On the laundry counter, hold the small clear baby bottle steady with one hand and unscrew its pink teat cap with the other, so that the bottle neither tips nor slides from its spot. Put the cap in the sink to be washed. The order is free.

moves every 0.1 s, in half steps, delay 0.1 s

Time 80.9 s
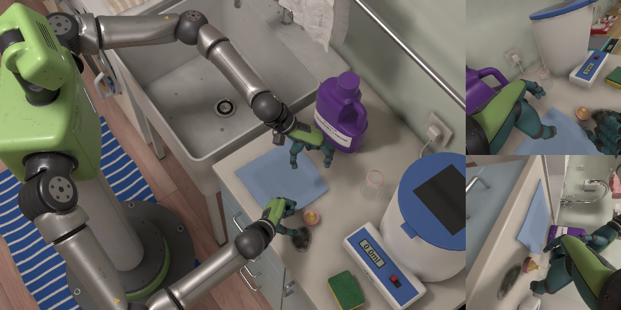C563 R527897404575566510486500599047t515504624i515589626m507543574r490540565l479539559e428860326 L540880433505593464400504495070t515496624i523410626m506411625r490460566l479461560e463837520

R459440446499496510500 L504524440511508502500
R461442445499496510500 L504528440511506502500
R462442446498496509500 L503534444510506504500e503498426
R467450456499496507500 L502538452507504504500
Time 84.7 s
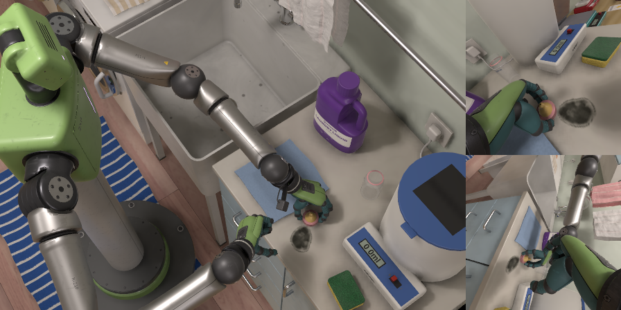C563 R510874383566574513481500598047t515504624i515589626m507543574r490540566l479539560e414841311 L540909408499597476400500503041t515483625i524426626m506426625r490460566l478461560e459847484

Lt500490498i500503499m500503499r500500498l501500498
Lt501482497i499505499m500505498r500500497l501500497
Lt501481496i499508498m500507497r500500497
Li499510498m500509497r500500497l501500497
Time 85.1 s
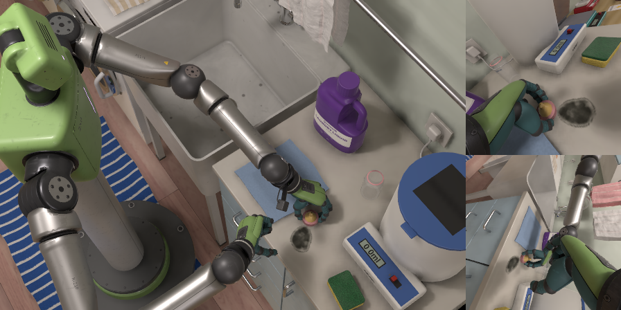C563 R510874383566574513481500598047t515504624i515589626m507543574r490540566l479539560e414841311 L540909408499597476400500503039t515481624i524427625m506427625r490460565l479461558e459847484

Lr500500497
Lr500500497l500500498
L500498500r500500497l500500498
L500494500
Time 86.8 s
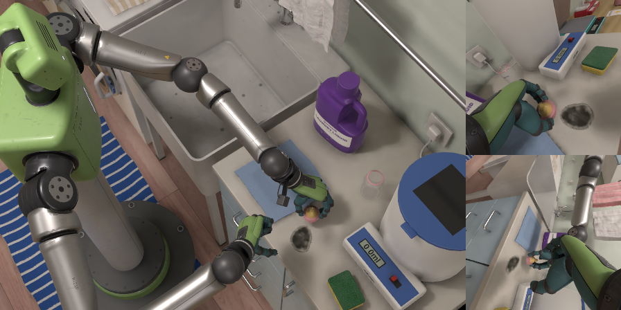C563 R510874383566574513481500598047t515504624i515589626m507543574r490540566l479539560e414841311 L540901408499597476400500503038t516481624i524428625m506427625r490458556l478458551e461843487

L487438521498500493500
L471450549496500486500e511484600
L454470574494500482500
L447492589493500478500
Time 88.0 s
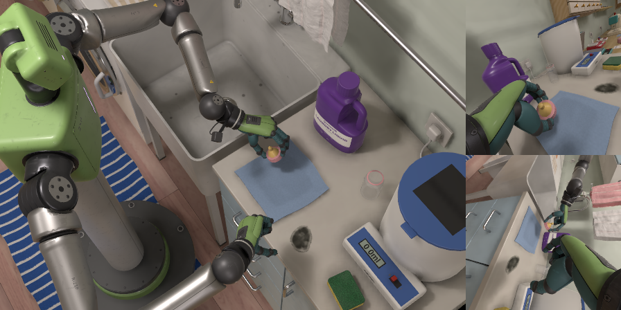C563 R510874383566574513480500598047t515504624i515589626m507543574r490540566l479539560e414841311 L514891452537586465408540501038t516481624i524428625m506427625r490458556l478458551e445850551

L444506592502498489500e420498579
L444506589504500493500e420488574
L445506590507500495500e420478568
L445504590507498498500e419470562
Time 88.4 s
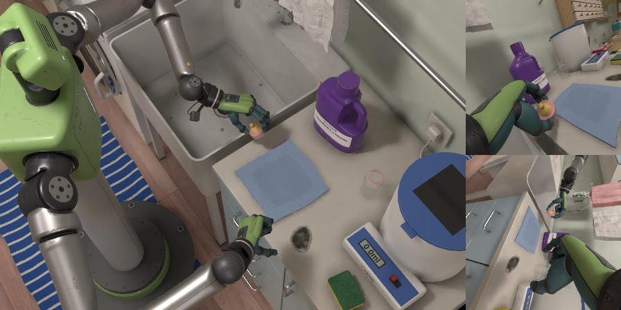C563 R510874383566574513480500598047t515504624i515589626m507543574r490540566l479539560e414841311 L502892472545582466412548501038t516481624i524428625m506427625r490458556l478458551e428850568

L445506587507498501500e420464555
L446512586509498505500e420460550
L449522586512498508500e425460541
L455540580511498512500e434466530
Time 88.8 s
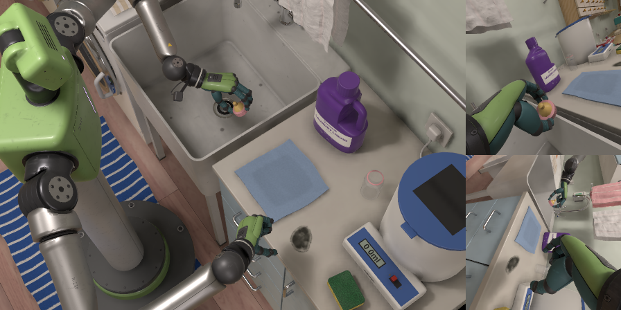C563 R510874383566574513480500598047t515504624i515589626m507543574r490540566l479539560e414841311 L490893492545584471412548502038t516481624i524428625m506427625r490458556l478458551e410842581

L461560569507498517500e450476520
L472578550504498520500
L483594535503498524500
L494602519500500524500
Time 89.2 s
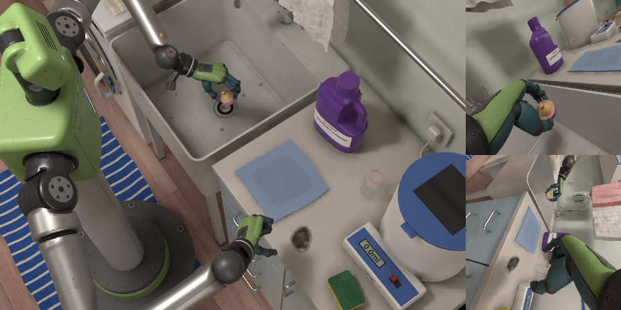C563 R510874383566574513481500598047t515504624i515589626m507543574r490540566l479539560e414841311 L481906507536590477407538503038t516481624i524428625m506427625r490458556l478458551e399838586

L501602508499500526500
L503606503499500526500e540532479
L503604500497500524500e544532474
L504604501499500523500t500482496r500499499e541538472
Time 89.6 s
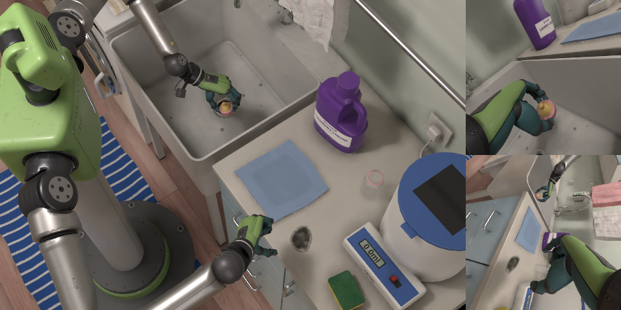C563 R510874383566574513481500598047t515504624i515589626m507543574r490540566l479539560e414841311 L480929509518596477402520503038t516481624i524428625m506427625r490458556l478458551e405844582

L503604500500500518500e538544469
L503606500500500516500e533548465
L503606500499500513500e527552463
L502604501501500508500e519558460
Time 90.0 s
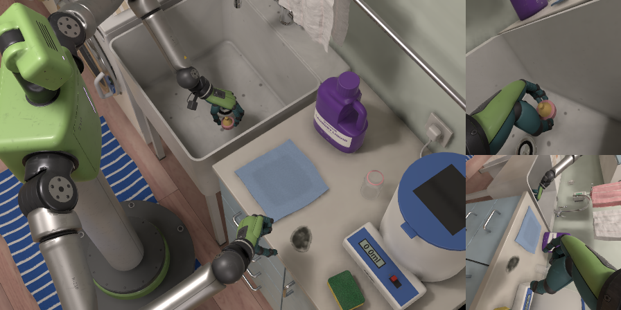C563 R510874383566574513481500598047t515504624i515589626m507543574r490540566l479539560e414841311 L480952509504597476400505504038t515481624i524428625m506427625r490457556l478458551e413853575

L502600501500500506500e510562458
L500590500e501560459
L500574500e495554464
L499558502e492544469
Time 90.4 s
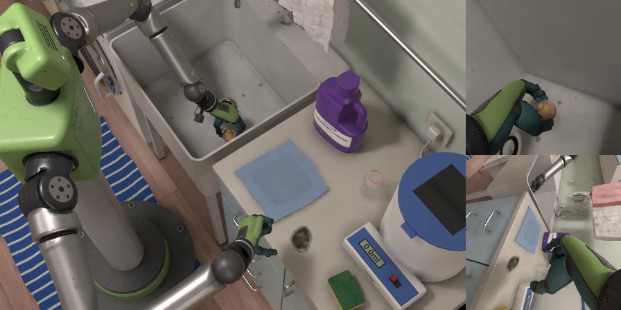C563 R510874383566574513481500598047t515504624i515589626m507543574r490540566l479539560e414841311 L480973509499597476400500504038t515481624i524428625m506427625r490457556l478458551e416866566

L499542502
L500530500
L502522501t502482497
L500514500
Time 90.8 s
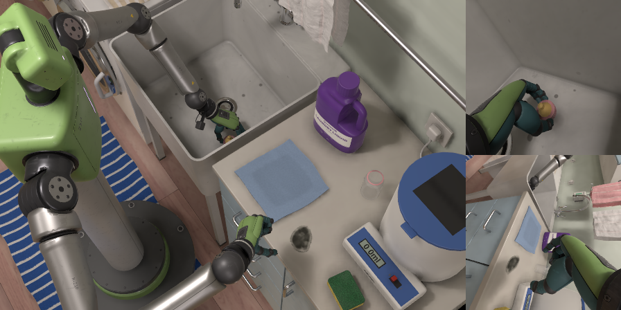C563 R510874383566574513481500598047t515504624i515589626m507543574r490540566l479539560e414841311 L480983509499597476400500504038t515481624i524428625m506427625r490457556l478458551e414874561

L500508500
hold
hold
hold
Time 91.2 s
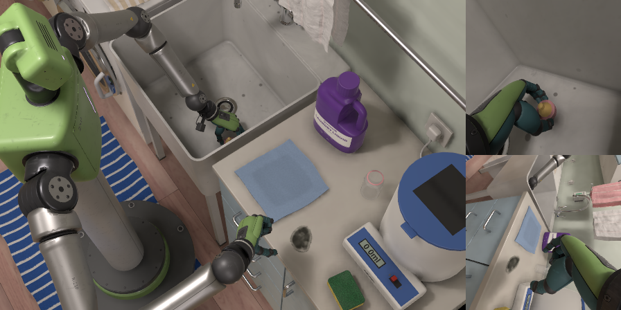C563 R510874383566574513481500598047t515504624i515589626m507543574r490540566l479539560e414841311 L480986509499597476400500504038t515481624i524428625m506427625r490457556l478458551e413875559

L500502500
L500508500
L500510500
L500510500
L500510500
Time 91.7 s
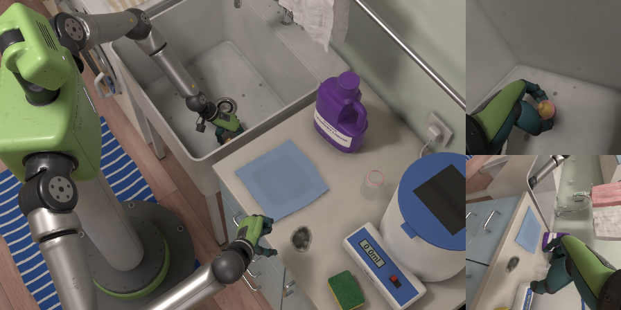C563 R510874383566574513481500598047t515504624i515589626m507543574r490540566l479539560e414841311 L480987510499597476400500504038t515481624i524428625m506427625r490457556l478458551e413877559

L498512499
L498500499
L497498500
hold
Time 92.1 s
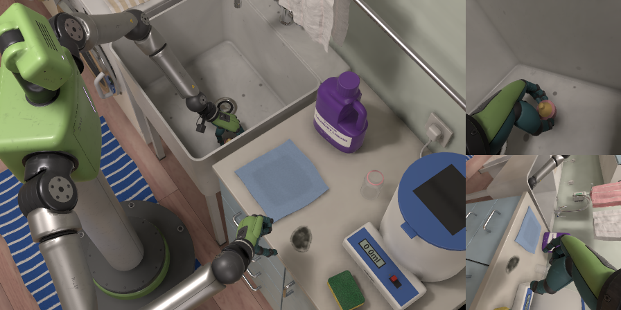C563 R510874383566574513481500598047t515504624i515589626m507543574r490540566l479539560e414841311 L480987509499597476400500504038t516481625i524428625m506427625r490457556l478458551e413877558

hold
hold
hold
L500498500t501490498i499505499m500504499
Lt500499500i500501500m500501500
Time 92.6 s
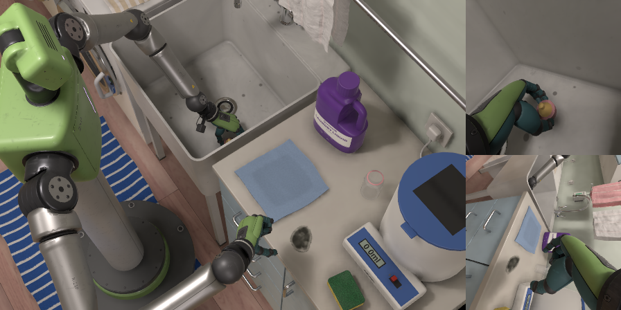C563 R510874383566574513481500598047t515504624i515589626m507543574r490540566l479539560e414841311 L480987509499597476400500504038t516481625i524428625m506427625r490457556l478458551e413877558

L500498500t500501500i500499500m500499500
L500496500t500501500i500498500m500498500
L500488500t500501500i500498500m500498500
L500478500t500502500i500497500m500497500
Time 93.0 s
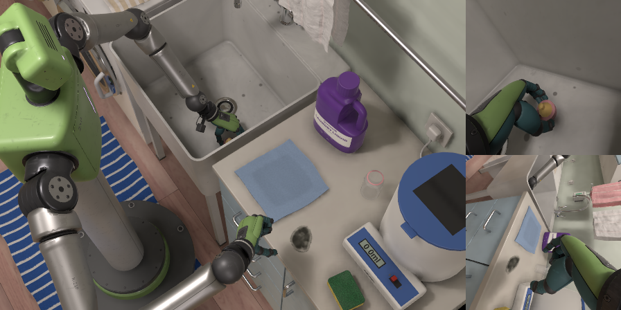C563 R510874383566574513481500598047t515504624i515589626m507543574r490540566l479539560e414841311 L480986509499597476400500504043t516483625i524426625m506425625r490457556l478458551e413877559

L501460498t500507500i500492500m500492500r500501502l500501501
L501440498t500511500i500487500m500487500r500502506l501502505
L500420500m500490500r500501505l500501503
L499404502t499505500r500501503l501501505e512426547
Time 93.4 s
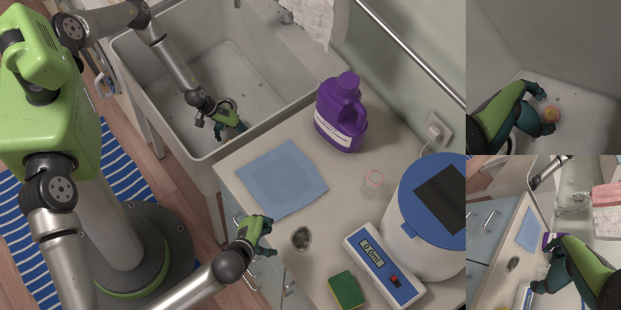C563 R510874383566574513481500598047t515504624i515589626m507543574r490540566l479539560e414841311 L480976509500597476400500503062t516492625i524415626m506415625r490459560l478460554e414870564

L500394500500500500500r500500502l501501504e507422546
L498394499500500497500r500500502e496430541
L497392500499500489500r500500502l500500502e477442541
L497390500501500480500r500500502e462452538
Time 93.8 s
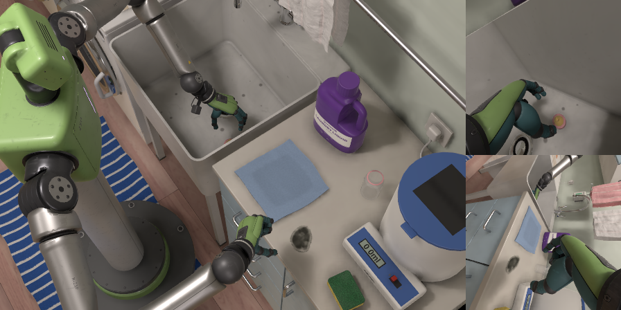C563 R510874383566574513481500598047t515504624i515589626m507543574r490540566l479539560e414841311 L480953509502597476400503503068t515495625i524412625m507412625r490459563l479461558e415855574

L496392499502500473500r500500502l500500501e454462534
L496392499502502470500r500500502
L497392500502502467500
L497392500502500467500r500501501
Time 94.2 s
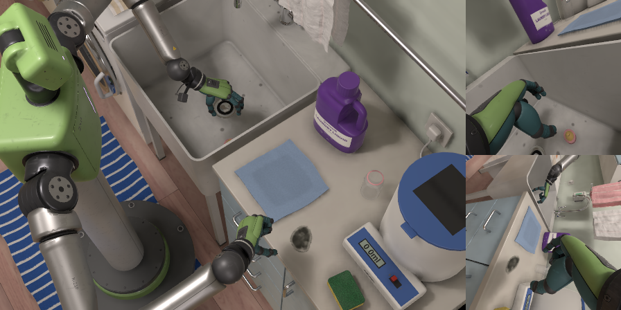C563 R510874383566574513480500598047t515504624i515589626m507543574r490540566l479539560e414841311 L480929510521595478403523504068t515495625i524412625m507412625r490459565l478461559e406846581

L496396499502500467500
L498402499502500470500
L498416499501500474500
L498434499500500479500e482476508
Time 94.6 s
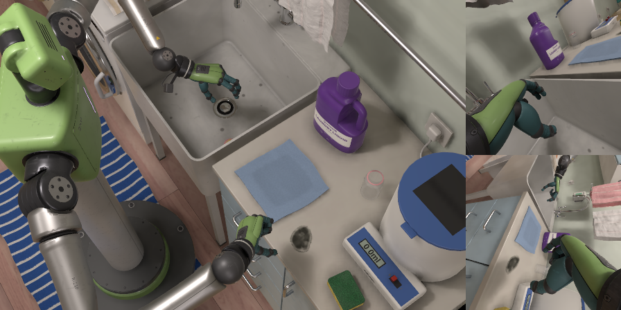C563 R510874383566574513480500598047t515504624i515589626m507543574r490540566l479539560e414841311 L480907509542588479410544504068t515495625i524412625m507412625r490460566l478461560e396840586

L498454499500500484500
L502472501501500490500
L500488500
hold
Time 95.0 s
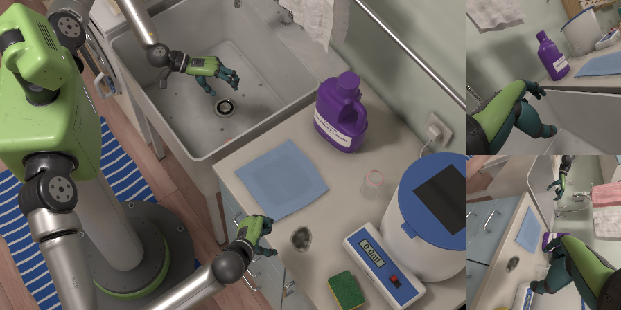C563 R510874383566574513481500598047t515504624i515589626m507543574r490540566l479539560e414841311 L480898509551584479415553504068t515495625i524412625m507412625r490460566l478461560e393836587

hold
hold
hold
hold
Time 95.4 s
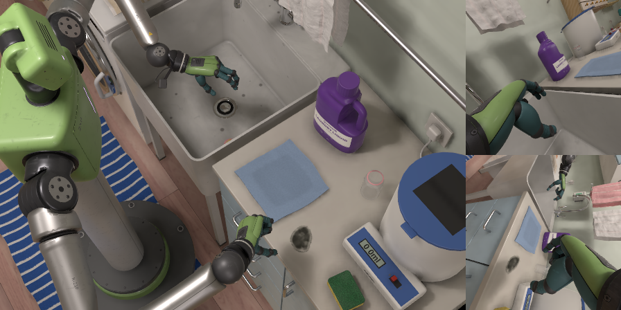C563 R510874383566574513481500598047t515504624i515589626m507543574r490540566l479539560e414841311 L480898509551584479415553504068t515495625i524412625m507412625r490460566l478461560e393836587

hold
hold
hold
hold
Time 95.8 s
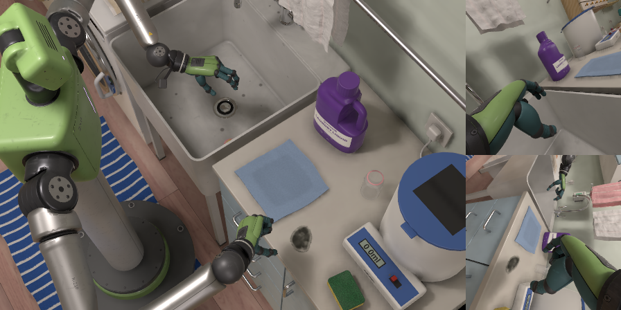C563 R510874383566574513481500598047t515504624i515589626m507543574r490540566l479539560e414841311 L480898509551584479415553504068t515495625i524412625m507412625r490460566l478461560e393836587

done
